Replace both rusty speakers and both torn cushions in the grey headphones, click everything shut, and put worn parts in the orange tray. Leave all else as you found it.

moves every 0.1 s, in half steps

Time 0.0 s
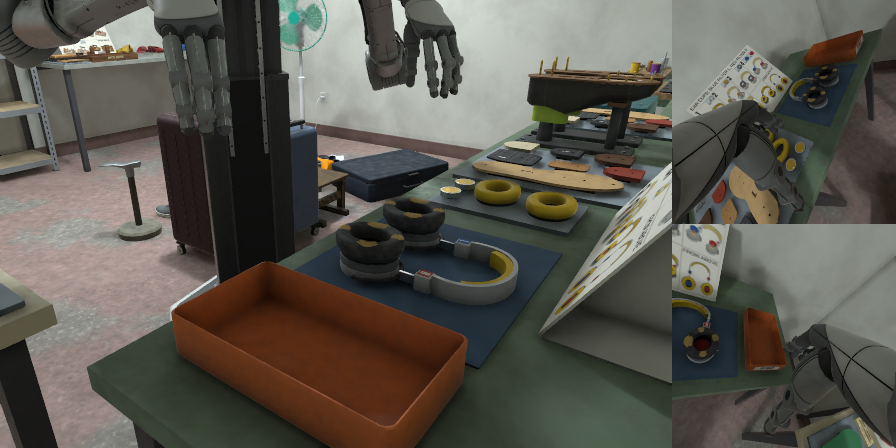C523 R462527392500600500532500405104t509490633i525612635m507613635r489613631e378504452 L536531479500600500468500595104t509510633i525388635m506387635r489387631e530532573

R499498502 L499498502
B502497504
B506490514
B513481528
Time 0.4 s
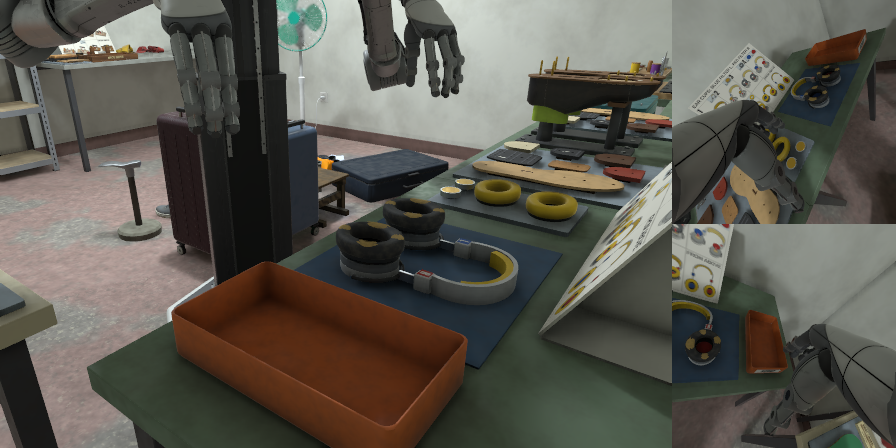C523 R464526392500600500534500406104t509490633i525612635m507613635r489613631e378504450 L537531480500600500466500594104t509510633i525388635m506387635r489387631e528532573

B520472541
B525464553
L497500497 B530458562
B534454569
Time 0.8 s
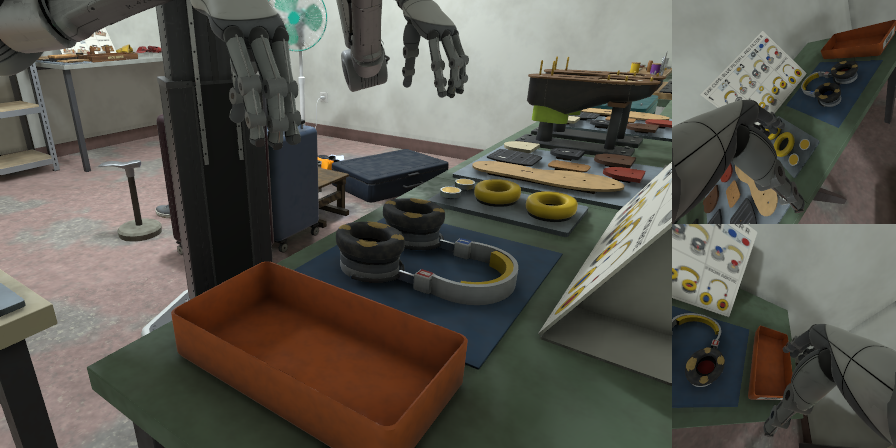C523 R481527379500600500550500413104t509490633i525612635m507613635r489613631e385504426 L537531479500600500451500587104t509510633i525388635m506387635r489387631e515532570

B536451574
B537450576
B536451573
B534454568
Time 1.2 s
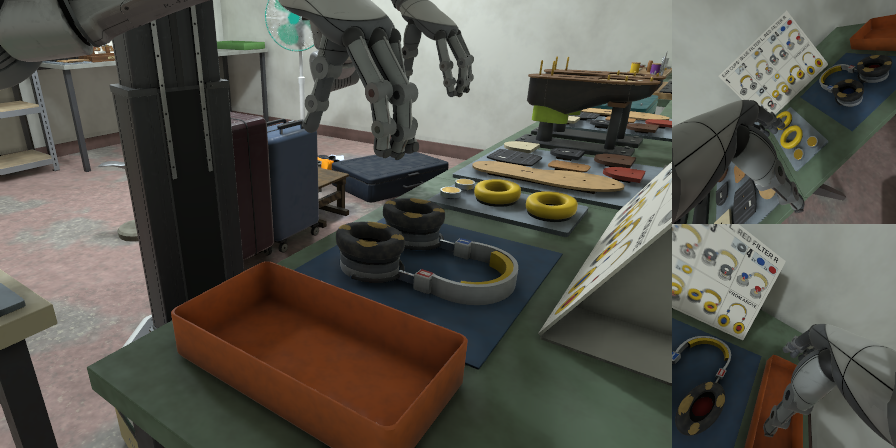C523 R506527369500600500568500426104t509490633i525612635m507613635r489613631e402504394 L539531479500600500433500574104t509510633i525388635m506387635r489387631e497532563

B530459562
B525465552
B519473540
B512482527
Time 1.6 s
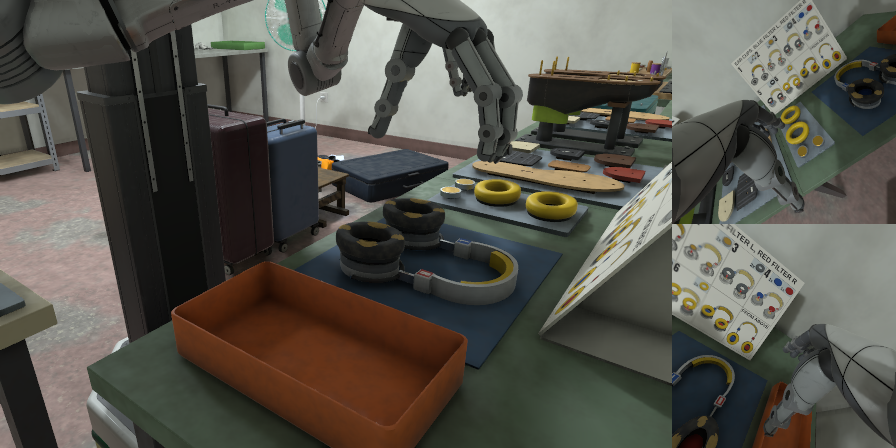C523 R523527366500600500577500437104t509490633i525612635m507613635r489613631e418504374 L540531479500600500423500563104t509510633i525388635m506387635r489387631e485532556

B505492513
R499496506
hold
hold
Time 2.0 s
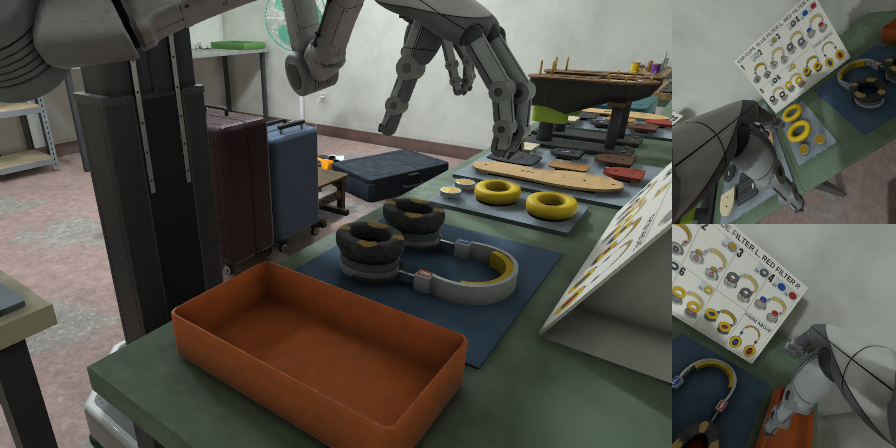C523 R524526367500600500578500438104t509490633i525612635m507613635r489613631e421504371 L540531480500600500422500562104t509510633i525388635m506387635r489387631e483532555

hold
hold
hold
hold
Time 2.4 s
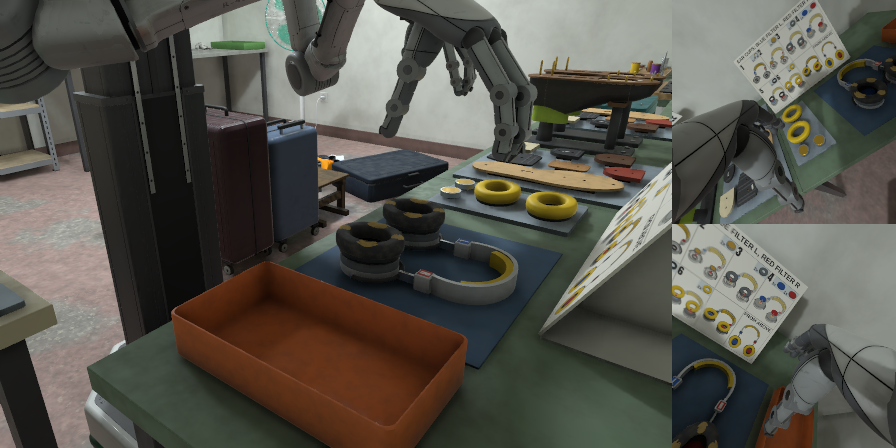C523 R524527367500600500578500438104t509490633i525612635m507613635r489613631e421504371 L540531479500600500422500562104t509510633i525388635m506387635r489387631e484532555

hold
R498506500e502506500 L498506500e503508497
R498520500e502520500 L498520500e503522497
R498536500e502536501 L498536500e501536498
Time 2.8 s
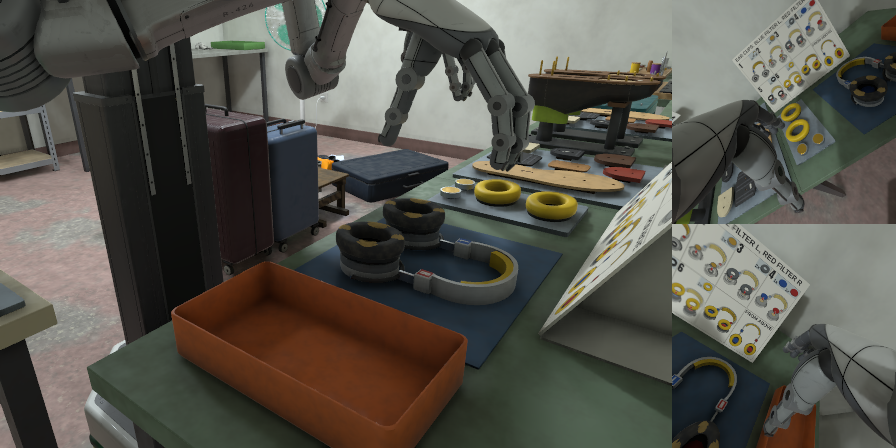C523 R524530367500600500578500438104t509490633i525612635m507613635r489613631e421506371 L540534480500600500422500562104t509510633i525388635m506387635r489387631e483534555

R498546500e500544502 L500546502e498542500
R499550502e501546504 L500552502e497542503
R499546502e500544502 L498546500e499542502
R499540502e502542500 L496540501e502542500
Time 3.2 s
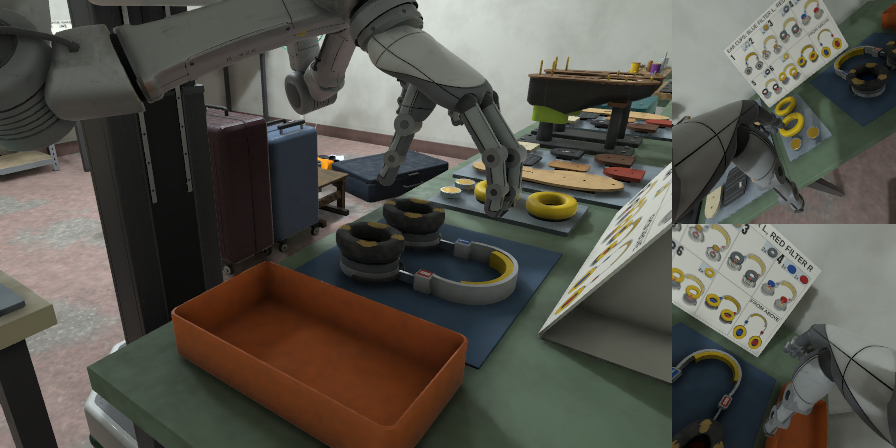C523 R524541367500600500578500438104t509490633i525612635m507613635r489613631e420516372 L540545480500600500422500562104t509510633i525388635m506387635r489387631e482543556

R498538500e502540500 L498538500e501542498
R500536500e502540500 L499538502e503540497
R500526500e505536497 L499528502e511542493
R499512502 Le510526491
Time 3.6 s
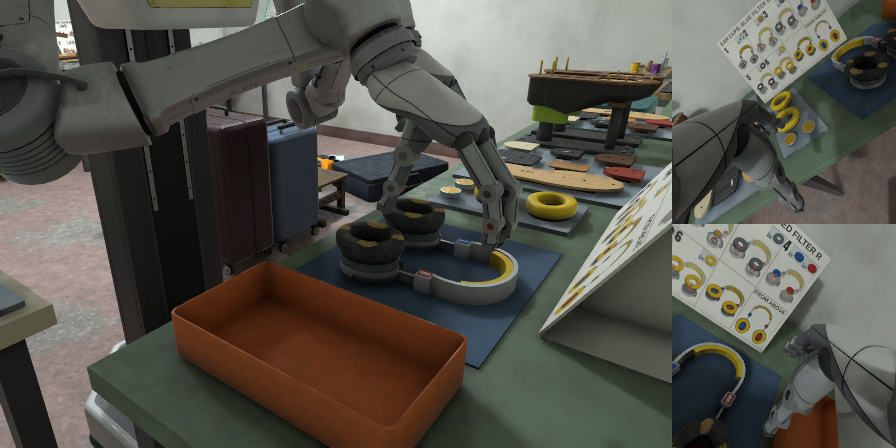C523 R525548367500600500578500438104t509490633i525612635m507613635r489613631e421524371 L540552480500600500422500562104t509510633i525388635m506387635r489387631e483552555

hold
R498496500 L498498500
hold
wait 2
Rr500498500
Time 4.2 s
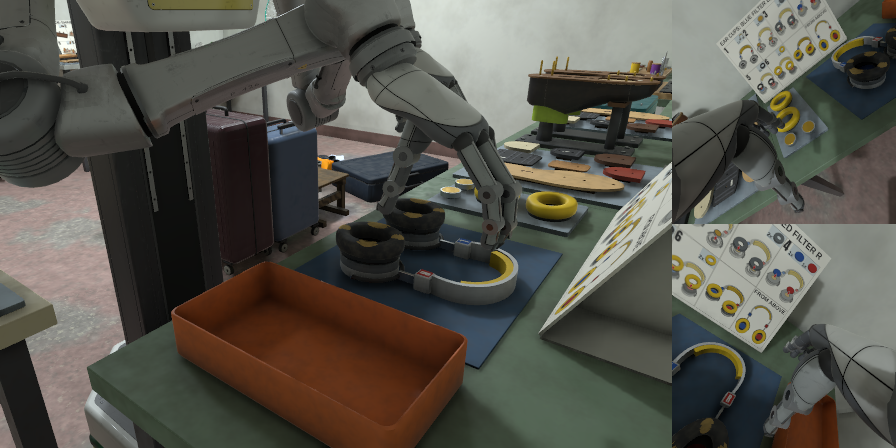C523 R524548367500600500578500438104t509490633i525612635m507613635r489613631e421525371 L540552480500600500422500562104t509510633i525388635m506387635r489387631e483553555

Rr499479500
Ri501500500r499445485
Rr500437458
Rr501456444
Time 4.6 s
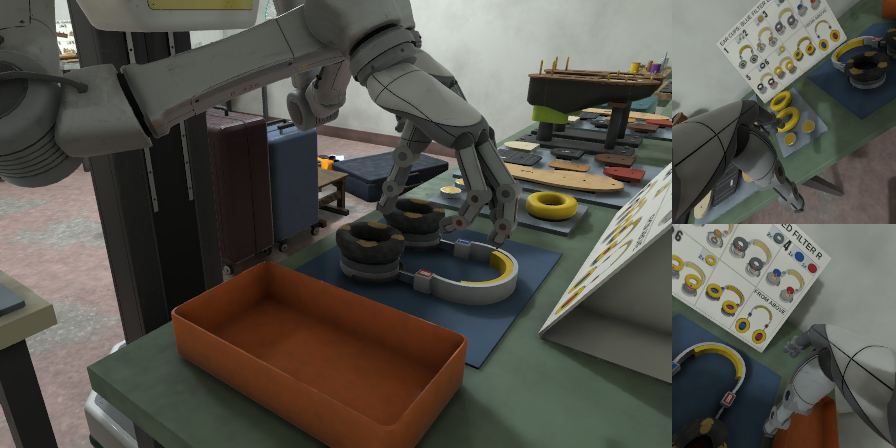C523 R524548367500600500578500438104t509490633i526612635m507613635r488559615e421525371 L540552480500600500422500562104t509510633i525388635m506387635r489387631e483553555

Rr502484457
hold
Rr501500494
hold
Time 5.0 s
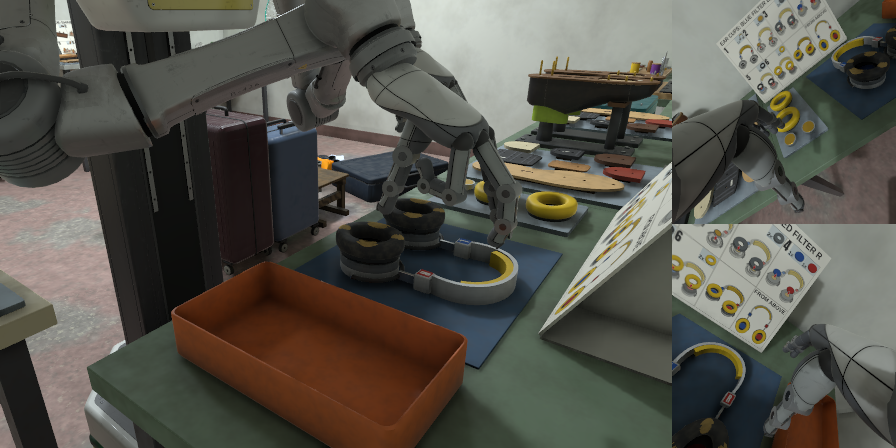C523 R524548367500600500578500438104t509490633i526612635m507613635r490543572e421525371 L540552480500600500422500562104t509510633i525388635m506387635r489387631e483553555

Lt502489503i501492497m500496500r500499500
Lt507457505i502478489m500482497r499491498
Lt513421494i503466478m499466490r497476490
Lt518407473i503468475m498458480r495471485
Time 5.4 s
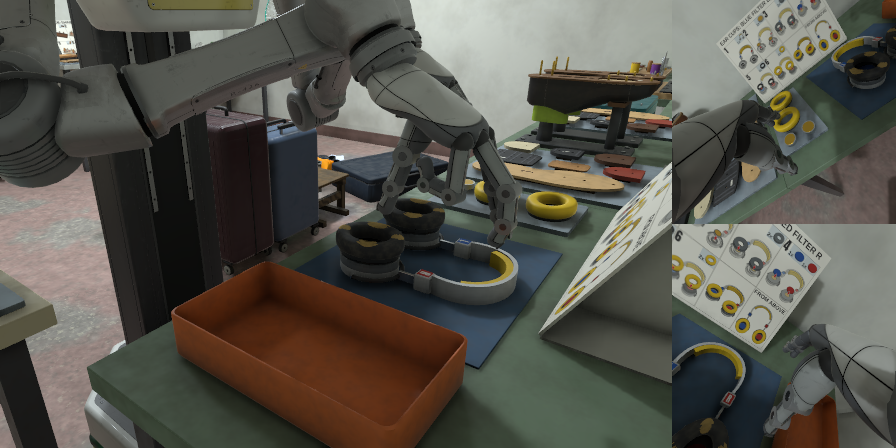C523 R524548367500600500578500438104t509490633i526612635m507613635r490543572e421525371 L540552480500600500422500562076t518453636i527362621m506361630r487370626e483553555

Lt515428466i502478481m498471483r494470480
Li501490490m499485488
Li500496495m500492492r498492493
Lt501496495i496509509m500503502r499500500
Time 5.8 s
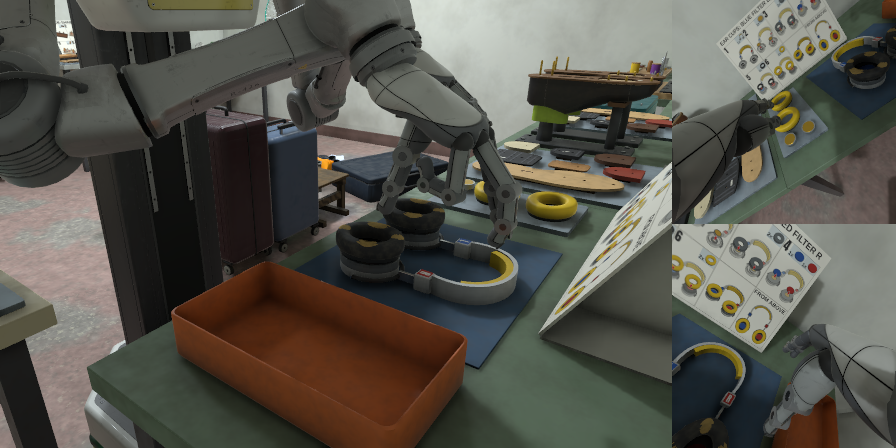C523 R524548367500600500578500438104t509490633i526612635m507613635r490543572e421525371 L540552480500600500422500562040t530399605i528348608m505337612r482347609e483553555

Lt498510498i490540526m499548522r500525516
Lt496529494i490576530m500599507r504579515
Lt493550485i495586516m502603465r507603478
Lt494543484i500562501m503564450r507577447
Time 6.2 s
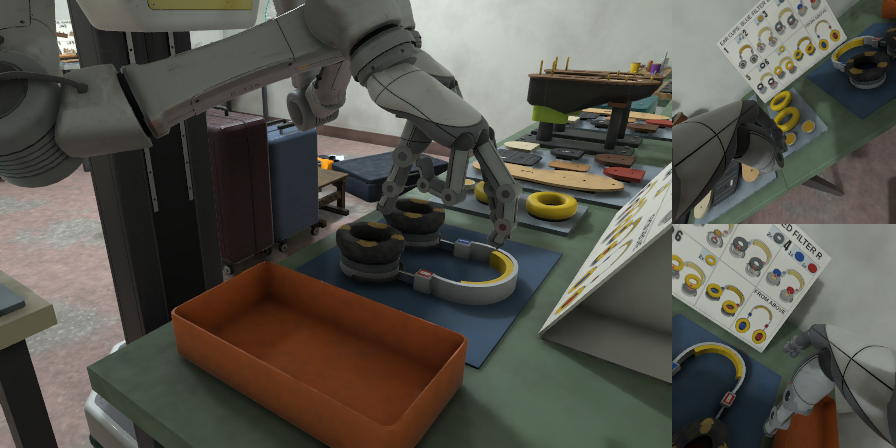C523 R524548367500600500578500438104t509490633i526612635m507613635r490543572e421525371 L540552480500600500422500562000t524438599i517425639m505446605r487444610e483553555

Li502534496r504532452
Lr501505479
Lt500503498i500504499m500501494r500501493
R497498503t500502501i500498501m500498500 L500498498500502500500m500500495r500499495
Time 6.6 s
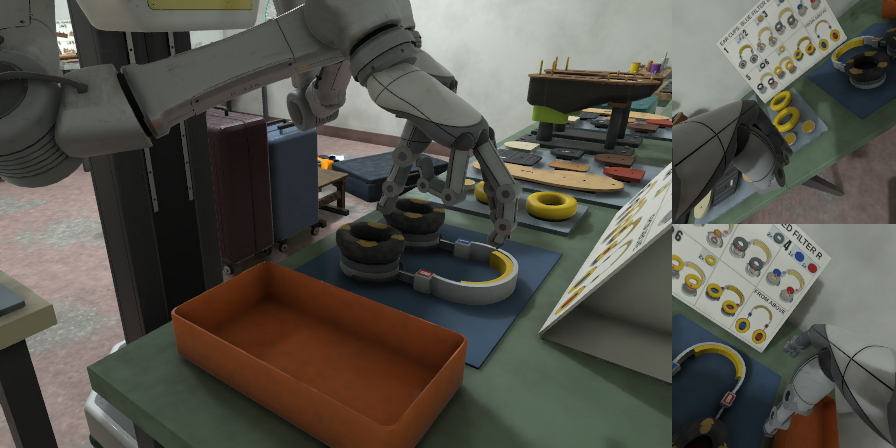C523 R524548367500600500578500438104t509490633i526612635m507613635r490543572e421525371 L540552480500600500422500563000t523451587i519447635m507453583r489457574e483553555

R490500517 L494498485496510501500
R481500531 L491498469493520504500
R469502551i500501500 L486496452489534505500
R460504565500498500500 L485494438485542506500
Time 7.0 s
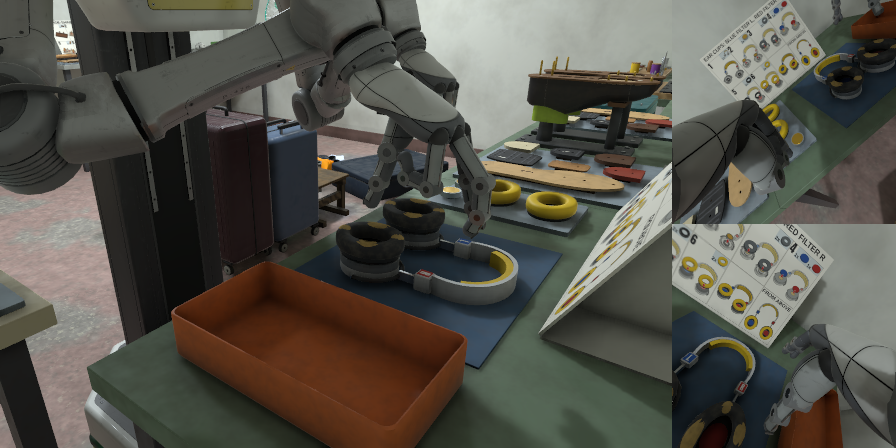C523 R520548375500600500578500438102t509492634i526610636m507611635r490543572e418527373 L538552471497600495435502576000t523452587i519448634m507453581r489456571e487553554

R456504574 L483494430481548509500
R455506577 L482494426481550509500
R457514572500498502500e480524521 L482494426481550509500
R463522560 L482494426480548509500
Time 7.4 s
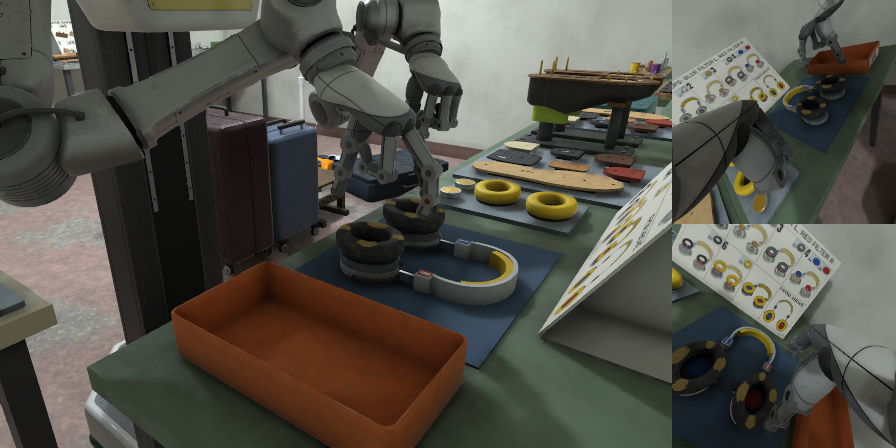C523 R512550388501600500579499439103t509492634i526611635m507611635r490543572e413534379 L534551457488598487462508592000t523452587i519448634m507453581r489456571e497551551

R478528536 L484494426480548509500
R490530517 L484494426480550509500
R497518505 L484494424481550509500e555484454
L484496424481550509500e553482444
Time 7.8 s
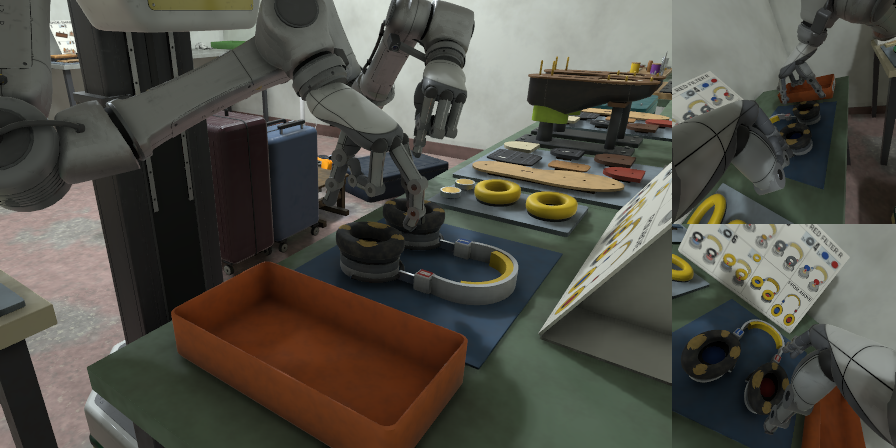C523 R509555393500600500579500439103t509492634i526611635m507611635r490543572e410536382 L530550438475595481501520598000t523452587i519448634m507453581r489456571e509548543

L481494422481550509500e553480438
L482494424480548511500e554476432
L484494424482548510500e549474422
L484496424481548509500
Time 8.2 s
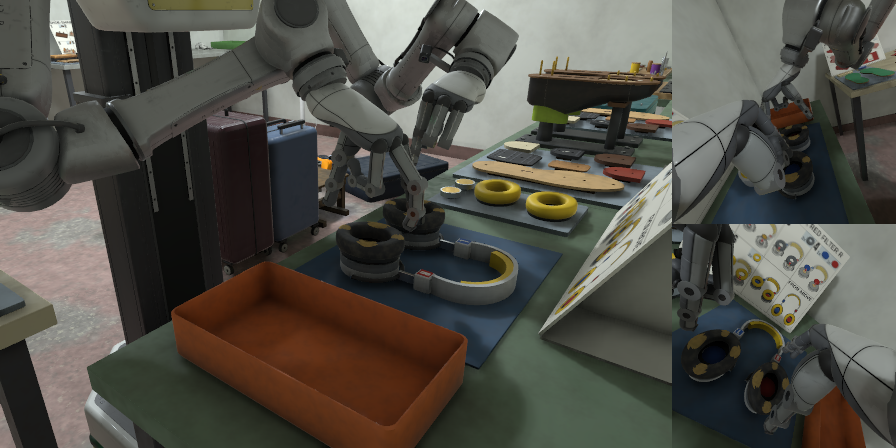C523 R509555393500600500579500439103t509492634i526611635m507611635r490543572e410536382 L526549422461590481534533588000t523452587i519448634m507453581r489456571e520543529

L483500430481548509500
L486508442483542506500
L491522461489524505500
L496530482496508501500
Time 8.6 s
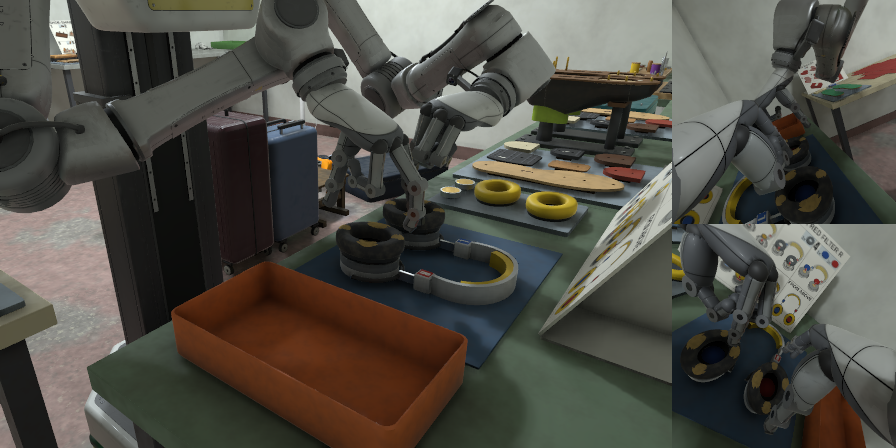C523 R509556393500600500579500439103t509492634i526611635m507611635r490543572e410536382 L523553411452586483552543574000t523452587i519448634m507453581r489456571e526537513

L497520497
L498506500
hold
hold
hold
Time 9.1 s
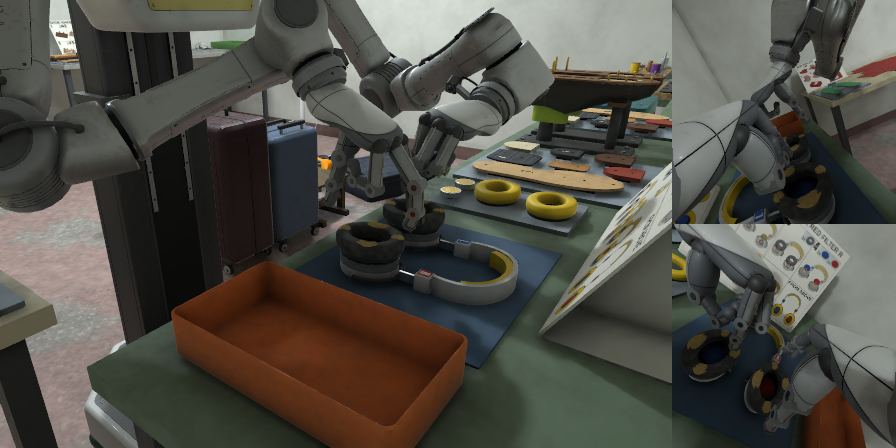C523 R509555393500600500579500439103t509492634i526611635m507611635r490543572e410536382 L523555410453587483553543574000t523452587i519448634m507453581r489456571e526537513

hold
hold
R499496502 L499496502
hold
L499498502
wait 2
R496512501 L499516502
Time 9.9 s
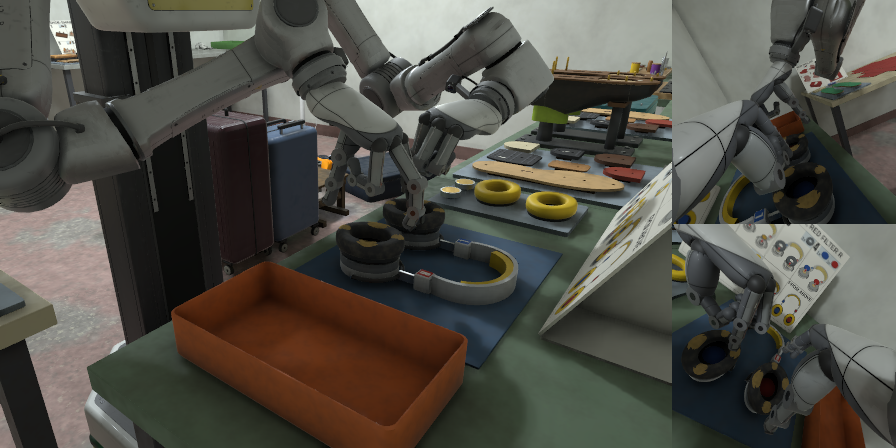C523 R509555393500600500579500439103t509492634i526611635m507611635r490543572e410536382 L523555411453587483553543574000t523452587i519448634m507453581r489456571e526537513

R496528501 L496534501
R498536500 L496536501
R498536500500500498500t500502500i500499500m500498500 L498530500
R498534500t501505500i500495500m500495500 L499524502500500500500
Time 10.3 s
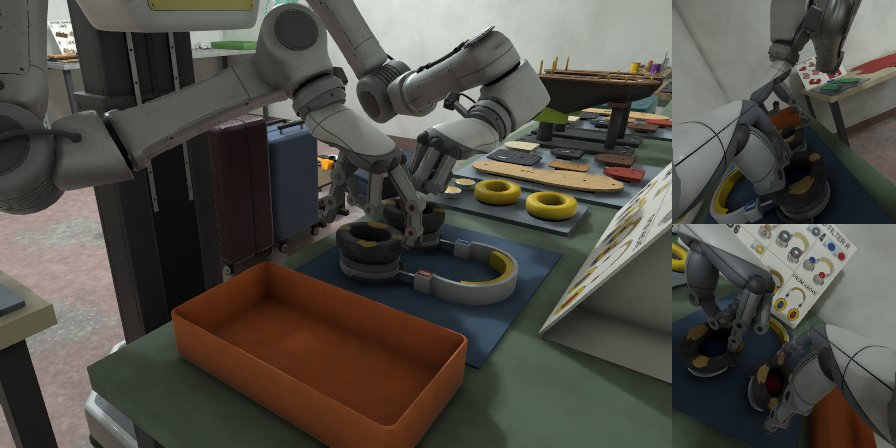C523 R508562393500600500579500439102t509493634i526610635m507610635r490543572e407538383 L523562411453587483552543574000t523452587i519448635m507453581r489456571e524539513

R499526502t501508500i500492500m500492500 L499518502
R500514502t502510500i500491500m500490500 L499520502
Rt501504500i500496500m500495500
Rt501504500i500501500m501500500
